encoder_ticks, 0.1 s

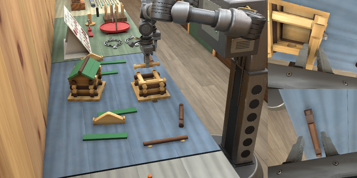R joints 107 58 -124 137 -70 -8 -103, 355 -357 85, 1 0 -100, 100 -2 1, 40. L joints 104 -9 -107 91 -70 13 11, 455 -57 133, 0 0 -100, 0 -100 0, 21. Torso joints 740. Base. Camera 790 1429 838, -15 -86 -49, -98 19 -4
3262,2706,641,3607,1252,1956,871,40,3231,1943,830,3085,1247,2202,2169,21,740,0,0,2048

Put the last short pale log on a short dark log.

3203,2732,630,3560,1281,1909,795,40,3203,1937,812,3072,1258,2179,2167,0,739,0,0,2048
